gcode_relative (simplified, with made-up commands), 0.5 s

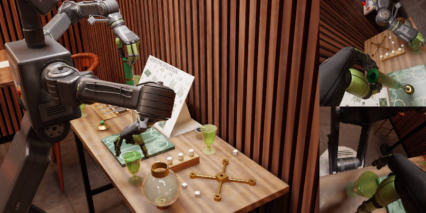R 243 -194 126, 0 0 -100, -70 72 0, 96, tips 15 -9 124, 24 103 125, 6 104 125, -10 40 67, -22 39 60. L 364 40 398, 0 0 -100, -26 97 0, 26, tips 15 -24 125, 24 -65 126, 6 -65 125, -10 -42 56, -22 -42 51. Base. Camera -186 -1270 858, 42 80 -43, 87 -49 -7

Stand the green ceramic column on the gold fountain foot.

T2 G91 G1 X0.4 Y-0.7 Z-6.3 A0.0 B0.0 C0.0 S11.1
T2 M100 (thumb) -1.0 -0.1 -0.8
